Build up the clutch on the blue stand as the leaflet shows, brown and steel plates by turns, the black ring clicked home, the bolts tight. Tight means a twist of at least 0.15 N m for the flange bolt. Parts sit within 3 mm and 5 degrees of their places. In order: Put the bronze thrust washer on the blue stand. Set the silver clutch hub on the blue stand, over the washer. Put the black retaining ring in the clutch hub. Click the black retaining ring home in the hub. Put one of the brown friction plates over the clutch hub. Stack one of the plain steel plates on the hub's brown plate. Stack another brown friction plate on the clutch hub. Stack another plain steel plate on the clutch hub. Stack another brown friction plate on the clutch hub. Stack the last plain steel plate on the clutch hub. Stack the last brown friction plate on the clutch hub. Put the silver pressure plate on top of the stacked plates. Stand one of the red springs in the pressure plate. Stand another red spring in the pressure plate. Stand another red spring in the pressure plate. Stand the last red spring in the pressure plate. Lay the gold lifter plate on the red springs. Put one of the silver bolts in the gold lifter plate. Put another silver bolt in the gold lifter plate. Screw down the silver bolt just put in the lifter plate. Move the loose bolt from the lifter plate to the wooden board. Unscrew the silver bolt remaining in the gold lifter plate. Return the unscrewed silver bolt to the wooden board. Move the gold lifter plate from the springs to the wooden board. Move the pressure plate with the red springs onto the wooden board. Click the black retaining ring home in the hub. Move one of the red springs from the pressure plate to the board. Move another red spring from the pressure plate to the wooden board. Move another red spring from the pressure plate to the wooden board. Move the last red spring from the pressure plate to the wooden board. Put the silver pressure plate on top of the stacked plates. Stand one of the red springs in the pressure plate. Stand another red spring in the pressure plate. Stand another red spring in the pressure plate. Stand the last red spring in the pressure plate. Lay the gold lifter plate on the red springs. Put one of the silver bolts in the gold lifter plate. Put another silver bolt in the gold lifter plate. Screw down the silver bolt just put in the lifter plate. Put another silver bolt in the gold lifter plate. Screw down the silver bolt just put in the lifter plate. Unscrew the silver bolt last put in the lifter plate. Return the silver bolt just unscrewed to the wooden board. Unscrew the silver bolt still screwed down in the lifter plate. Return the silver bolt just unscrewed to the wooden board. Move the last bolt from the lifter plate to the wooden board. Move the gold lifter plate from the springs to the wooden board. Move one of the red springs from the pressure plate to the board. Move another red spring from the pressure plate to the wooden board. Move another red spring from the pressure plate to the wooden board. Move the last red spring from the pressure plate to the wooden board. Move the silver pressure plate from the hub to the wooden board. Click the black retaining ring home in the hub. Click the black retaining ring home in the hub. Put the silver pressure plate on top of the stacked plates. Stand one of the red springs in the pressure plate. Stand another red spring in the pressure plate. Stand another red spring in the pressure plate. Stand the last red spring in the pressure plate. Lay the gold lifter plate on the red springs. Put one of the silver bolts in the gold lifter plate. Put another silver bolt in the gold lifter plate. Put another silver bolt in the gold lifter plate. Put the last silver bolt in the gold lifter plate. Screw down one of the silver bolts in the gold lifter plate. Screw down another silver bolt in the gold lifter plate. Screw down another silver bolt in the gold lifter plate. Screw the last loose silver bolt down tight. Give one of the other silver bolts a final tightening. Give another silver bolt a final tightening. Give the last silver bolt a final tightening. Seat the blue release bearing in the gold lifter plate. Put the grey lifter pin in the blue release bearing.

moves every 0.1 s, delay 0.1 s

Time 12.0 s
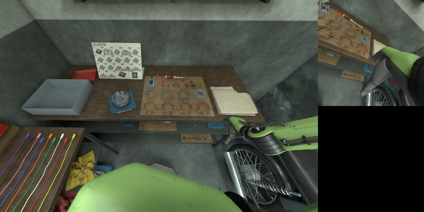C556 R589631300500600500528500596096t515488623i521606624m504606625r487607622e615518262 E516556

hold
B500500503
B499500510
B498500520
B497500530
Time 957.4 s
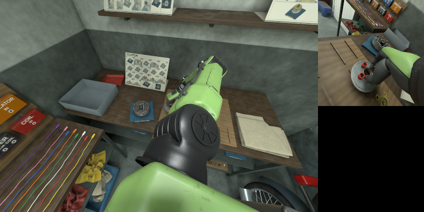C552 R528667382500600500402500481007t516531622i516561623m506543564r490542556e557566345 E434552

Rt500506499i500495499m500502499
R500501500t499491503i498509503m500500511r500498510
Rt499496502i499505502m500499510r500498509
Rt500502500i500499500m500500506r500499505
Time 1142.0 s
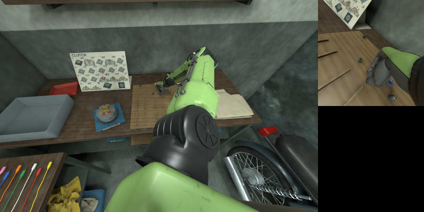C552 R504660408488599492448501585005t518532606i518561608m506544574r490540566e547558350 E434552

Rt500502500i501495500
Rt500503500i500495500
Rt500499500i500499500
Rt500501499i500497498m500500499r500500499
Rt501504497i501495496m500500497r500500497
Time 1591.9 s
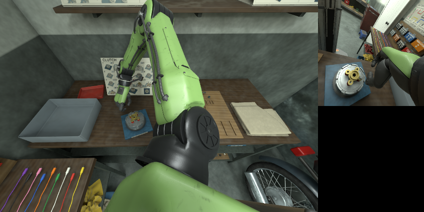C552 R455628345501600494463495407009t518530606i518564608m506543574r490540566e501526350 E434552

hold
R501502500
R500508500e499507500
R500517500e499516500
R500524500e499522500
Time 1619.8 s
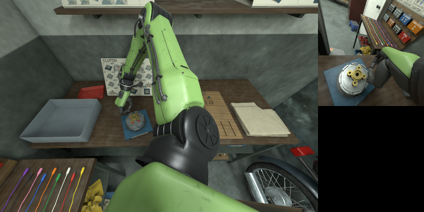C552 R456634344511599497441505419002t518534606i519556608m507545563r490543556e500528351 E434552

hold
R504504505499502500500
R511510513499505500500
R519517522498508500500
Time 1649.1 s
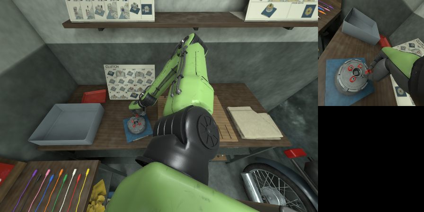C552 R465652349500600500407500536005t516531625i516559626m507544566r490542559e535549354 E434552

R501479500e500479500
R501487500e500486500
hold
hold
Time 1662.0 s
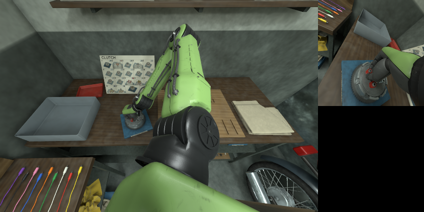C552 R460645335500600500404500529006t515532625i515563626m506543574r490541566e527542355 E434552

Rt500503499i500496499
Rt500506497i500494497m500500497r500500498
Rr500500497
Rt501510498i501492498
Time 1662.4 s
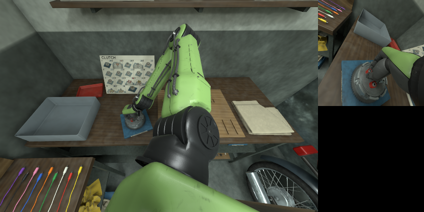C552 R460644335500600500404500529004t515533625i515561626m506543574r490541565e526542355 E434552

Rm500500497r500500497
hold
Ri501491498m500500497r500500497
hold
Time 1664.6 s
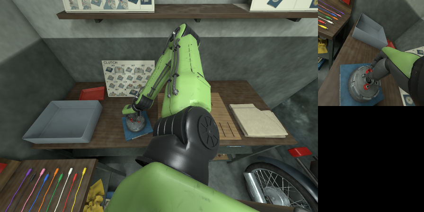C552 R460644335500600500404500529003t515534625i515561626m506544566r490542559e526543355 E434552

R501475500e501478500
R501479500e500479500
R501487501e500486500
Rt502509498
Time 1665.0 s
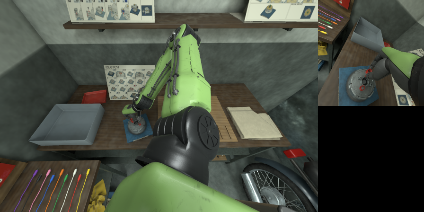C552 R460644335500600500404500529003t515534625i515561626m506544566r490542559e527543355 E434552

hold
hold
R499500499
hold
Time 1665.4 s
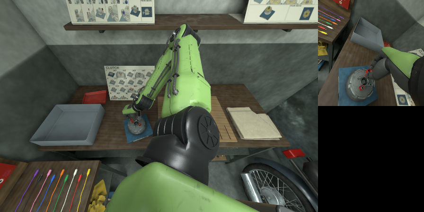C552 R460645335500600500404500529003t515534625i515561626m506544566r490542559e527542355 E434552

R501504504500499500500
R504510513500497500500
R508517523499494500500
R513522531499493500500
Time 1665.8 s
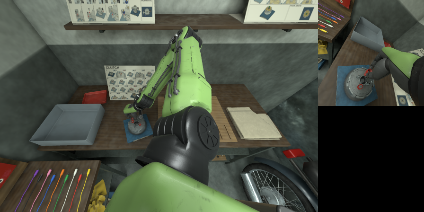C552 R462647339500600500403500526003t515534625i515561626m506544566r490542559e529544355 E434552

R518524534498492500500
R524524534498492500500
R530523532499492500500
R535522529499493500500
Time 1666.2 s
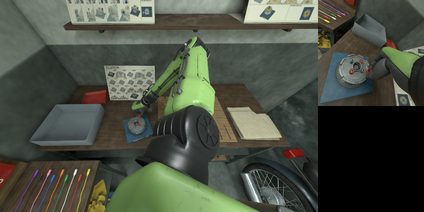C552 R470658353500600497401501514003t515534625i515561626m506544566r490542559e538551353 E434552

R538521526498494500500
R541519523498495501500
R543516520499495501500
R545514517499495500500
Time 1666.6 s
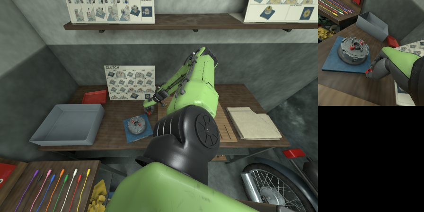C552 R487667364499600494400500505003t515534625i515561626m506544566r490542559e547558350 E434552

R546512515499495500500
R547509514499496500500
R548506513499496500500
R549504511499497500500
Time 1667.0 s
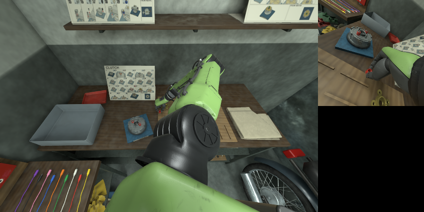C552 R508671371499600493400499498003t515534625i515561626m506544566r490542559e555563346 E434552

R550502508499497500500
R550500506500497500500
R550499503501497500500
R550501499
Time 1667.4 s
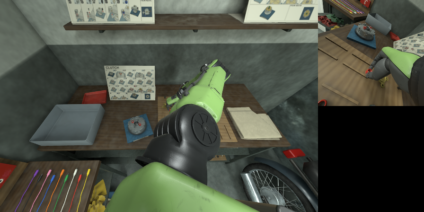C552 R530672374499600492400498493003t515534625i515561626m506544566r490542559e560567342 E434552

R547503496502499499500
R540507493504500499500
R531509492504501499500
R521509492504501499500
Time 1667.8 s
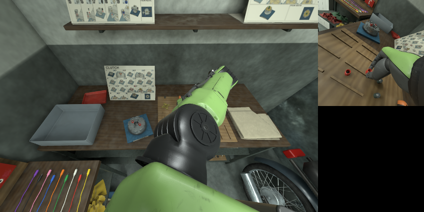C552 R549674372499600496400499492003t515534625i515561626m506544566r490542559e567570336 E434552

R513508494503501499500
R508506496502501499500
R504503498
hold
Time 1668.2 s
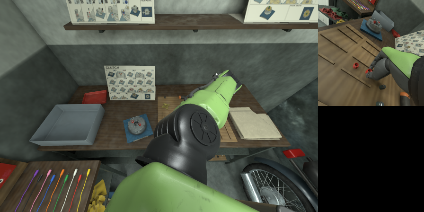C552 R554677370500600500400500493003t515534625i515561626m506544566r490542559e570572333 E434552

hold
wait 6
R500501500
R500502500
R500503500
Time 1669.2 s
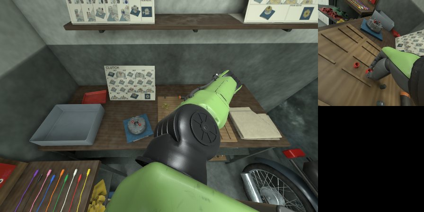C552 R554677370500600500400500493003t515534625i515561626m506544566r490542559e571573333 E434552

R500504499
R500504500
R499504500
R500503500
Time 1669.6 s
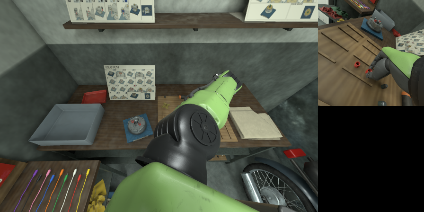C552 R554677370500600500400500493003t515534625i515561626m506544566r490542559e571573333 E434552

R500503500
R500502500
hold
hold
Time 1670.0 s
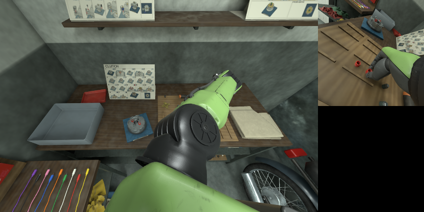C552 R554677370500600500400500493003t515534625i515561626m506544566r490542559e571572333 E434552

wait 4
Rt501506498i501495498
Rt500501500i500499500
Rt500499500i500501500
Rt500498500i500502500
Rt500497500i499503500
Rt500494500i499505500m500500501r500500501
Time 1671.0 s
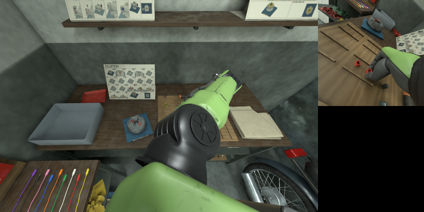C552 R554677370500600500400500493006t515532626i515563626m506544566r490542559e571572333 E434552

Rt500493499i500506499m500500502r500499504
Rt500495499i500503499m500501504r500499505
Rt500498499m500501504r500499505
hold
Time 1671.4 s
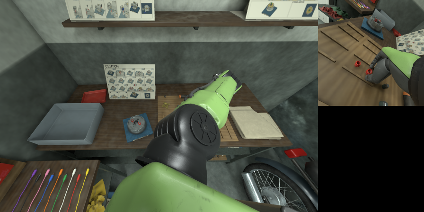C552 R554677370500600500400500493015t515526625i515568625m506544569r490541563e571572333 E434552

Rm500500502r500500502
Rm500500502
Rt500501500m500500502
Rm500500502
hold
R500498500500499500500m500500501
R500493500498497501500
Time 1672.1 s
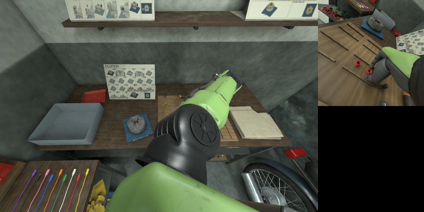C552 R554677370500600500400500493014t515527624i515568625m506544573r490541566e571572333 E434552

R500488500497495501500t500499500m500500501
R498485501497493502500
R491483501497490503500
R476484501498486503500
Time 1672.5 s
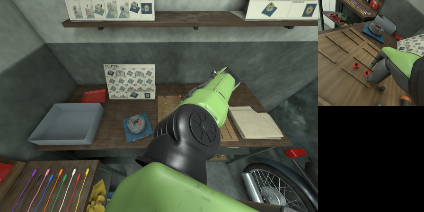C552 R554672370498600496401497485015t515526624i515568625m506544574r490541566e569571335 E434552

R460487501499484503500
R450491499499485503500
R447494496500486502500
R448495492501487501500
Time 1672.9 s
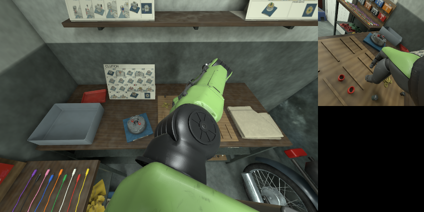C552 R536667370495600493407493463015t515526624i515568625m506544574r490541566e561565342 E434552

R449495489501487501500
R449493487501487501500
R449492485501487500500
R450491482501486500500
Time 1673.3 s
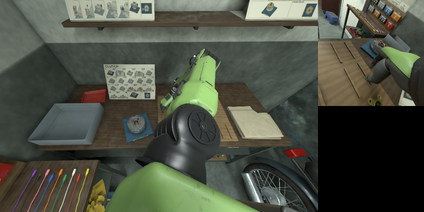C552 R513665366496600494417493445015t515526624i515568625m506544574r490541566e549559349 E434552

R451489480501486500500
R452487478501486500500
R454485477501486500500
R456484474501486500500
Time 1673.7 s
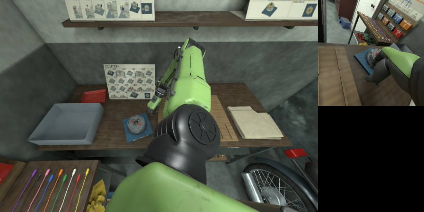C552 R492660357498600494430494428015t515526624i515568625m506544574r490541566e534552354 E434552

R458483472501486500500
R463484472502487500500
R470486474503488500500
R479490479502491500500
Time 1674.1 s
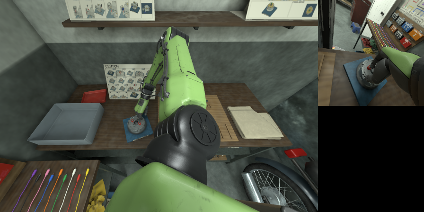C552 R475654345500600497446497416015t515526624i515568625m506544574r490541566e518543356 E434552

R487493484502493500500
R492496490501496500500
R495497494501498500500
hold
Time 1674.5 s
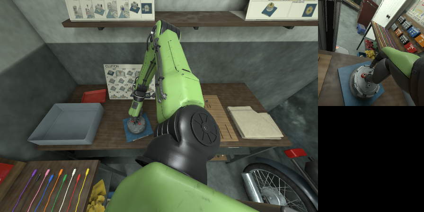C552 R470651339500600500454500411015t515526624i515568625m506544574r490541566e509539355 E434552

hold
hold
hold
hold
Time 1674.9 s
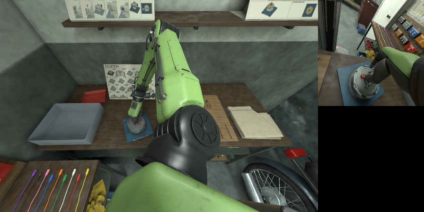C552 R469651339500600500454500411015t515526624i515568625m506544574r490541566e508538354 E434552

R500503500e501504500
R500510499e501510500
R500516499e500517500
R500517500e500518500
R499513501e500513500
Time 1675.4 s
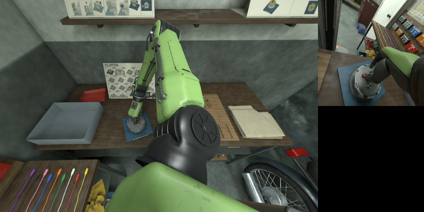C552 R470651339500600500454500411015t515526624i515568625m506544574r490541566e508538355 E434552

R499505500
hold
hold
hold
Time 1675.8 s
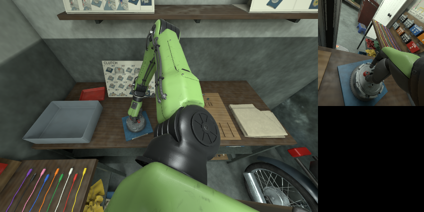C552 R469651339500600500454500411015t515526624i515568625m506544574r490541566e508538354 E434552

hold
hold
hold
hold
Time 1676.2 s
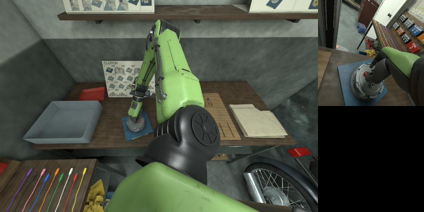C552 R469651339500600500454500411015t515526624i515568625m506544574r490541566e508538355 E434552

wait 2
R500502500
R500508500e501508500
R500513500e501514500
R500513500e500514500
